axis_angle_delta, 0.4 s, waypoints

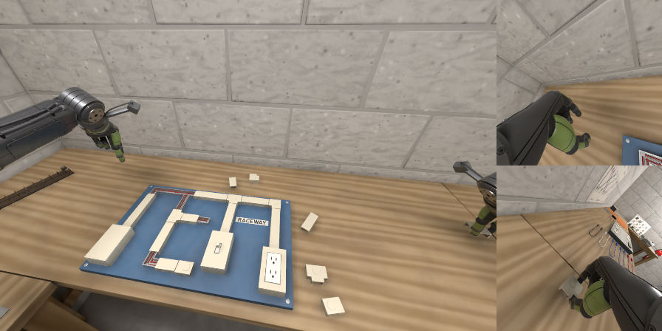R 522 -584 36, 1 -5 -100, 22 -97 5, 15, tips 15 26 124, 15 67 125, 7 45 63, -10 41 57, -22 41 51. L 563 513 152, 0 0 -100, -76 -65 -1, 22, tips 15 -21 124, 15 -73 125, 6 -43 74, -10 -40 66, -21 -39 59. Base. Camera 109 13 497, 79 13 -60, 16 -99 0

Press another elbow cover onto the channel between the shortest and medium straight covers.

right position: -1.3 7.9 4.0; rotation: -0.02 -0.01 1.00 17.2; gripper: 0.0; thumb: 0.1 1.2 -0.3; index: 0.2 -1.1 -0.3; middle: 0.0 0.0 -0.1; ring: -0.1 0.0 0.0; little: 0.0 0.0 -0.1
left position: 0.0 0.0 0.0; rotation: 0.14 0.08 0.99 0.1; gripper: 2.2; thumb: 0.0 0.0 -0.1; index: 0.0 0.0 0.0; middle: 0.0 0.0 0.0; ring: 0.0 0.0 0.0; little: 0.0 0.0 0.0
base: 0.0 0.0 0.0
